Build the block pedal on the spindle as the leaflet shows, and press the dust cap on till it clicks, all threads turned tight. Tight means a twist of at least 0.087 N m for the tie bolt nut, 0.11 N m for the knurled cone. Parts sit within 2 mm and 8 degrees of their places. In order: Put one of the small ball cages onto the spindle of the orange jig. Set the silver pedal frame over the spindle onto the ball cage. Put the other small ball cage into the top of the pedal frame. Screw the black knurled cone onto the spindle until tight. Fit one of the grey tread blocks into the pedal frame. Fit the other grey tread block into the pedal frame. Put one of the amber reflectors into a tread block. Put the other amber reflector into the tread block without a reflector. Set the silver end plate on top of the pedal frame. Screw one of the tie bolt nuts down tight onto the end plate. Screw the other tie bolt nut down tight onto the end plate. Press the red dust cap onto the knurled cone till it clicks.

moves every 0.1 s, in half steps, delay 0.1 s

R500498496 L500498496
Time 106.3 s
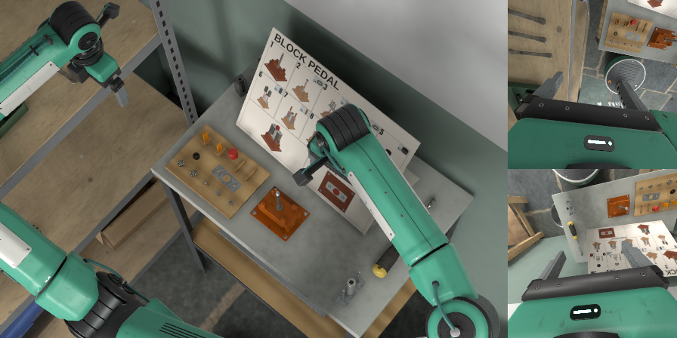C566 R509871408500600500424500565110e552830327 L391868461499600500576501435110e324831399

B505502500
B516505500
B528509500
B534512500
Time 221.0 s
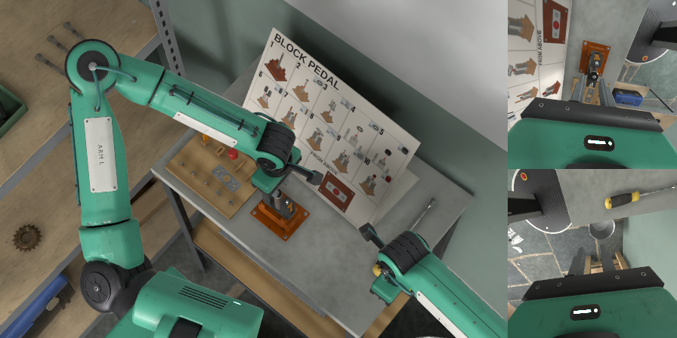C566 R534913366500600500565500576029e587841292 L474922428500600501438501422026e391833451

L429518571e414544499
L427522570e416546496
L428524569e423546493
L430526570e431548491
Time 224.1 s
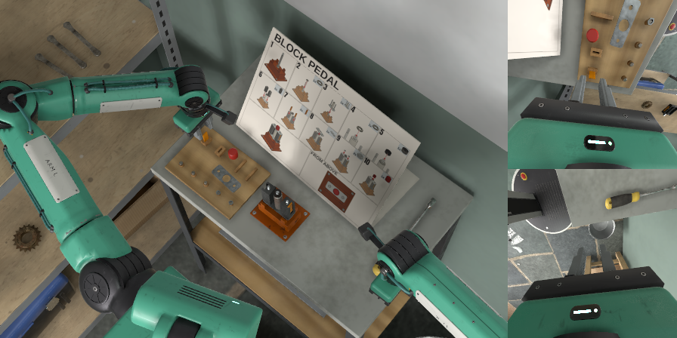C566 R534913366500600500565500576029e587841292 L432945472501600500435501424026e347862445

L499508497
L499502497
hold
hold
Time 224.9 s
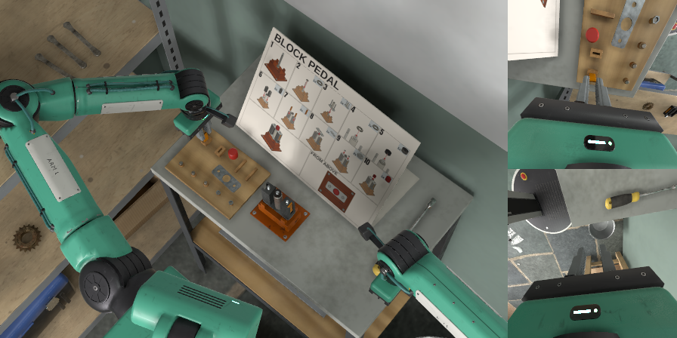C566 R534913366500600500565500576029e587841292 L432948472501600500435501424013e347863446

L502496497
L502484497
L503470495
L513452482
L527440467501498503500
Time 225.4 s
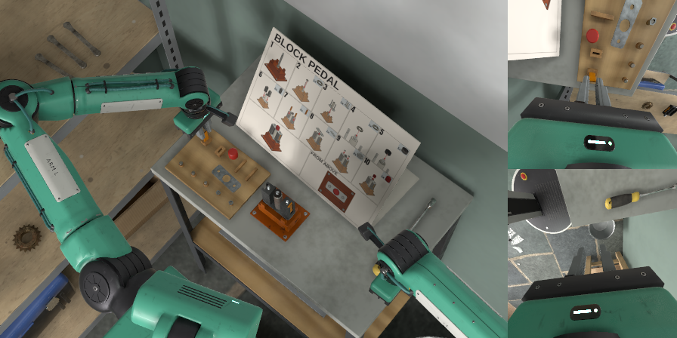C566 R534913366500600500565500576029e587841292 L432945472501600500435501424013e347862445

L544440450
L557446436
L564448429500498500500e553454516
L564450429500498500500e559454515
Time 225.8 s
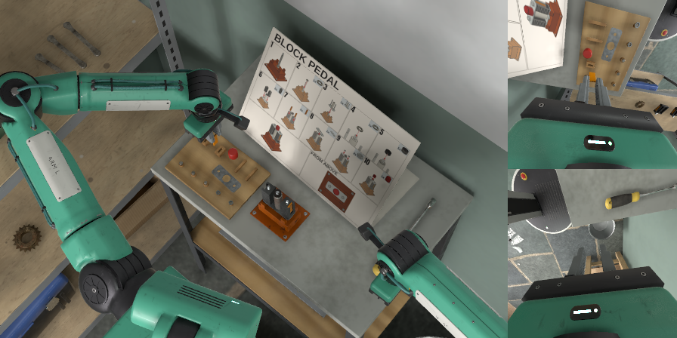C566 R534913366500600500565500576029e587841292 L441933462499600501436501423013e353854447

L561450430e564446511
L561450430500498500500e568446508
L560450431e570448505
L558454435e569452502
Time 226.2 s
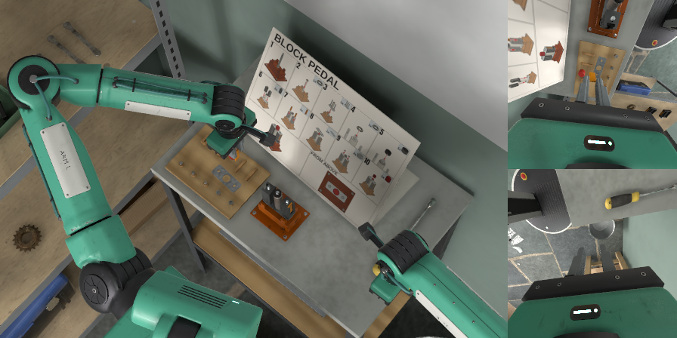C566 R534913366500600500565500576029e587841292 L455922447499600502437501422013e366842449

L549462443500500500500e561458500
L540472454499498502500e552468499
L531480465
L520488475
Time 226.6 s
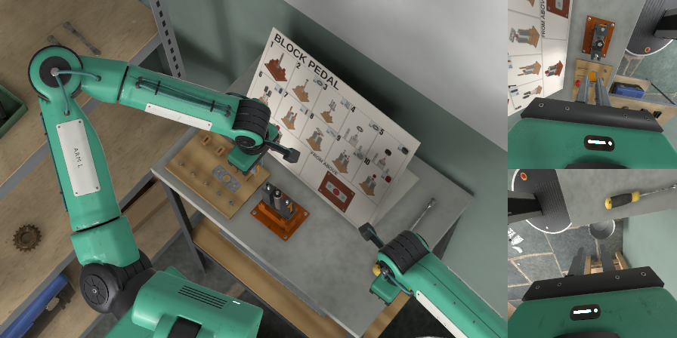C566 R534913366500600500565500576029e587841292 L466914435498600502438501422013e379833449

L512496484
L505504491
L500510496
L499512497
